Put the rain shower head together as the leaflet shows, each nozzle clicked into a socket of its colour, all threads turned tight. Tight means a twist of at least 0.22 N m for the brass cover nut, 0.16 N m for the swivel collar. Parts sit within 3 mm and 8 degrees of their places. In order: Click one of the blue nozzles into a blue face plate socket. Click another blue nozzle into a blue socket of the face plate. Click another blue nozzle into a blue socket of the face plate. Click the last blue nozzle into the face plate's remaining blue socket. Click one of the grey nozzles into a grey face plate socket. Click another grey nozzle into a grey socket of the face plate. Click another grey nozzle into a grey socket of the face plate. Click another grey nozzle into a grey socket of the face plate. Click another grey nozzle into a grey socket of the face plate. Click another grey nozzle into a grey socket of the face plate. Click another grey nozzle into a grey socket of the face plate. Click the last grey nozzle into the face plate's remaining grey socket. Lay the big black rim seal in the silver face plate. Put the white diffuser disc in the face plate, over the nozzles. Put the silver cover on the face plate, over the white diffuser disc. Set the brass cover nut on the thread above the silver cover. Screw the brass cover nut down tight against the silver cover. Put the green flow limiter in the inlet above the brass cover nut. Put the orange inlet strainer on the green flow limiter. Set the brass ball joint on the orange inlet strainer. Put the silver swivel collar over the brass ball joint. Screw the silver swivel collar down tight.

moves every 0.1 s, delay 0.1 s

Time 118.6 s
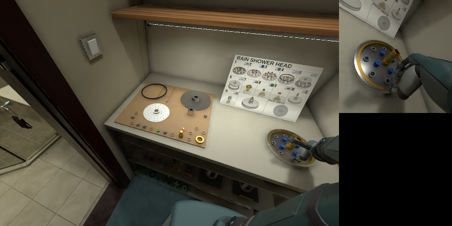C547 R642640313502600501582498557004t518533606i519559608m506543565e561537252

hold
hold
hold
R499505500
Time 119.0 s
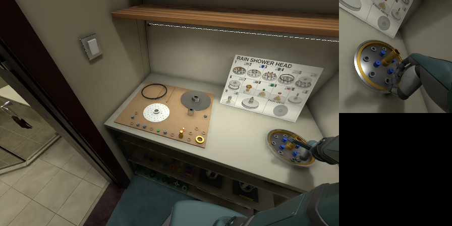C547 R642640313502600501582498557004t518533606i519559608m506543565e561537252

R498510501501500499500
R499512501
R500511500
hold
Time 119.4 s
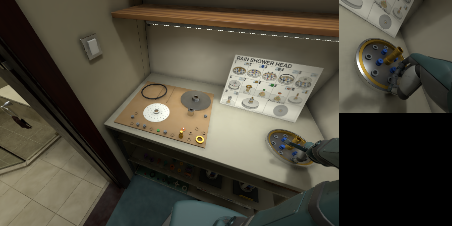C547 R642644314503600502582496557004t518533606i519559608m506543565e562537253

R500502500
hold
hold
Rt501501499i500498499m500501500
